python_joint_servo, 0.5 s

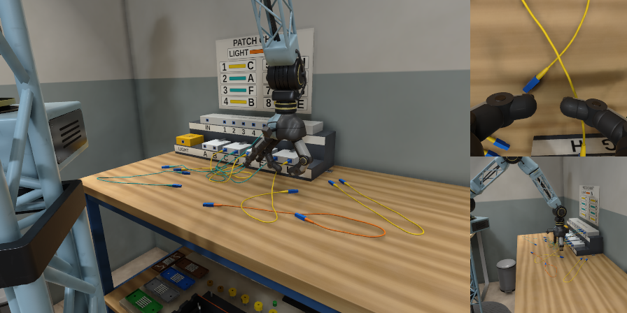R joints 71 49 15 102 -22 31 -76, 397 -572 59, 0 0 -100, 83 55 0, 25, tips 0 -25 158, 30 124 157, 0 23 160, -30 125 157. Torso joints 596. Base. Camera -366 -271 347, 94 -19 -28, -21 -98 -4
arm.servo_j([1.235, 0.861, 0.260, 1.788, -0.383, 0.546, -1.319])
arm.gripper.move(0.025)
arm.move_thumb(0.000, -0.025, 0.158)
arm.move_index(0.030, 0.124, 0.157)
arm.move_middle(0.000, 0.023, 0.160)
arm.move_ring(-0.030, 0.125, 0.157)
torso.move(0.596)
base.move(0.000, 0.000, 0.000)

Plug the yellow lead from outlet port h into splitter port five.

arm.servo_j([1.303, 0.885, 0.292, 1.818, -0.375, 0.499, -1.373])
arm.move_ring(-0.030, 0.124, 0.157)
